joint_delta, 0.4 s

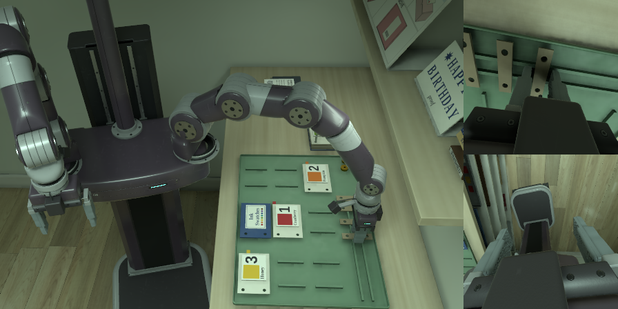R joints -14 -4 7 122 0 56 13, 327 -123 308, 0 0 -100, 0 -100 0, 94. L joints 61 54 20 69 0 38 16, 293 608 27, 0 -1 -100, 97 -23 0, 28. Torso joints 718. Base. Camera 1040 132 1122, -72 12 -69, 18 98 -3

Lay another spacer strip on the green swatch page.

L500502499498500501500489 B500500500
